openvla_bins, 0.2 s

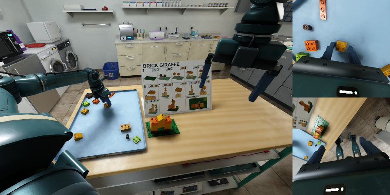R 218 -23 312, 0 81 59, 84 32 -43, 110. L -247 31 709, 12 68 72, 82 34 -46, 43. Base. Camera 482, 0 -81 -59

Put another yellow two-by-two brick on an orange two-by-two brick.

128 128 128 128 128 128 255 128 134 131 128 127 127 101 128 128 128
